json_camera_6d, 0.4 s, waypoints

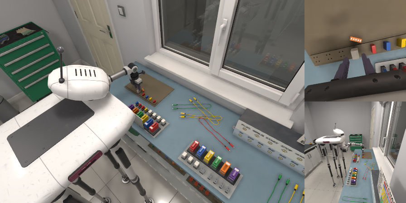R -129 -119 1533, 11 65 75, 72 46 -51, 36. Base. Camera 1127, -10 -66 -75
{"arm": {"position": [-0.129, -0.119, 1.533], "rotation": [0.683, -0.599, 0.418, 0.722, 0.465, -0.513], "gripper": 0.036}, "base": [0.000, 0.000, 0.000]}

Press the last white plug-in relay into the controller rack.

{"arm": {"position": [-0.122, -0.098, 1.559], "rotation": [0.683, -0.599, 0.418, 0.722, 0.465, -0.513], "gripper": 0.036}, "base": [0.000, 0.000, 0.000]}
